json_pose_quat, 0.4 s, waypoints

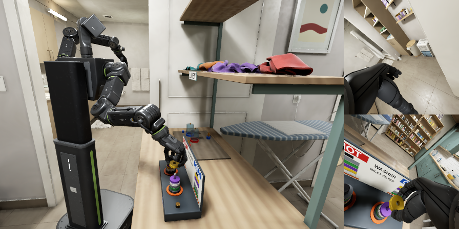R -261 -653 156, 0 0 -100, 14 -99 0, 28, tips 13 16 105, 20 57 105, 5 56 105, -8 35 47, -18 35 43. L 472 32 493, 0 0 -100, -100 0 0, 81, tips 13 10 103, 18 -89 104, 3 -90 105, -11 -90 102, -24 -88 86. Base. Camera -781 -802 493, 92 29 -27, 31 -95 2
{"right": {"position": [-0.261, -0.653, 0.156], "rotation": [0.000, -0.998, -0.070, 0.000], "gripper": 0.028, "thumb": [0.013, 0.016, 0.105], "index": [0.020, 0.057, 0.105], "middle": [0.005, 0.056, 0.105], "ring": [-0.008, 0.035, 0.047], "little": [-0.018, 0.035, 0.043]}, "left": {"position": [0.472, 0.032, 0.493], "rotation": [0.000, -0.708, 0.707, 0.001], "gripper": 0.081, "thumb": [0.013, 0.010, 0.103], "index": [0.018, -0.089, 0.104], "middle": [0.003, -0.090, 0.105], "ring": [-0.011, -0.090, 0.102], "little": [-0.024, -0.088, 0.086]}, "base": [0.000, 0.000, 0.000]}

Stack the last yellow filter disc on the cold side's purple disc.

{"right": {"position": [-0.263, -0.656, 0.131], "gripper": 0.013, "thumb": [0.015, 0.039, 0.098], "index": [0.019, 0.047, 0.102], "middle": [0.004, 0.044, 0.100], "little": [-0.018, 0.035, 0.042]}}
